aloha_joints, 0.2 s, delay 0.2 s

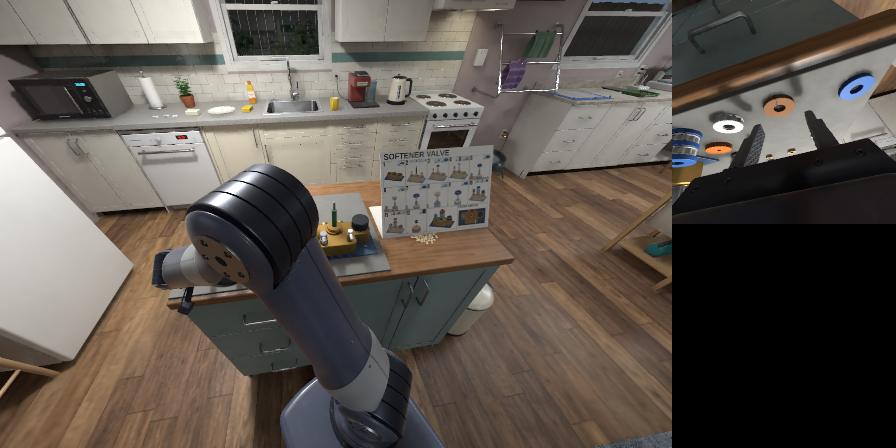R joints -34 30 94 -44 44 87, 525 190 956, 53 -22 -82, 39 92 1, 60. Torso joints 466. Base. Camera 12 111 1499, 63 -39 -67, -52 -85 0
[-0.602, 0.527, 1.636, -0.768, 0.766, 1.517, 0.55, 0.466, 0.000, 0.000, 0.000]

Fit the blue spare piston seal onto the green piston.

[-0.676, 0.623, 1.385, -0.682, 0.926, 1.443, 0.55, 0.466, 0.000, 0.000, 0.000]
